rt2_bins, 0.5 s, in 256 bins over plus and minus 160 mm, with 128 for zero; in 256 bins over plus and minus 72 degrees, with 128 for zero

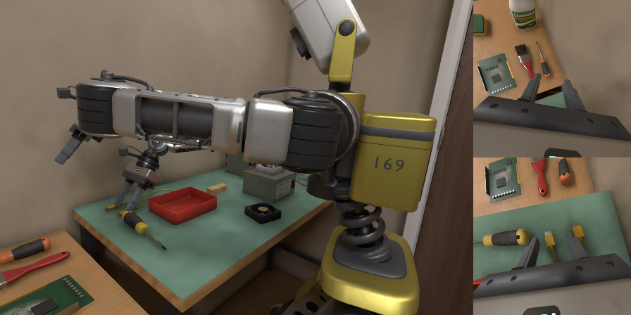R 587 93 848, 10 61 -79, 99 -16 0, 52. L 638 219 1012, 42 45 -79, 73 -68 0, 44. Base. Camera -34 590 1184, 44 -87 -23, -88 -46 5

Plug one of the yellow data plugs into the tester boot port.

0 128 129 119 128 128 128 135 128 128 128 128 128 128 153 128 128 128
